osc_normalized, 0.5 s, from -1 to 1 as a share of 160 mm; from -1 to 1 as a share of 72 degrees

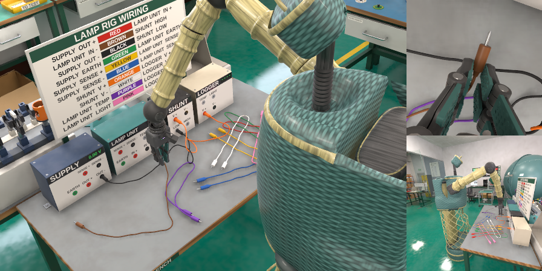R 720 -98 840, 6 -1 -100, -19 -98 0, 13. Base. Camera -321 911 2064, 50 -61 -62, -81 -58 -8

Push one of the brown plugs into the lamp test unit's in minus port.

[0.041, -0.055, -0.035, 0.000, 0.000, 0.000, 1.00, 0.000, 0.000, 0.000]
